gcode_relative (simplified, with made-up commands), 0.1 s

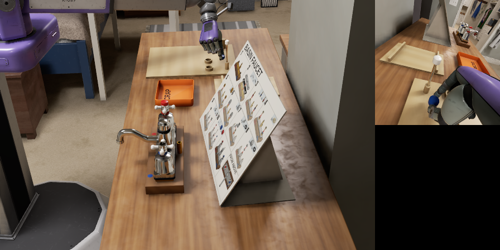R 741 261 50, 34 -5 -94, -16 -99 0, 0, tips 15 33 121, 16 64 122, 7 32 75, -8 29 68, -16 30 59. Camera 832 -1480 824, -11 84 -53, 99 11 -4

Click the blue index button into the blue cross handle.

G91 G1 X0.0 Y0.0 Z0.0 A0.0 B0.0 C0.0 S0.5
M100 (middle) 0.1 0.3 -2.0
M100 (ring) 0.1 0.2 -2.4
M100 (little) -0.4 1.0 -0.4
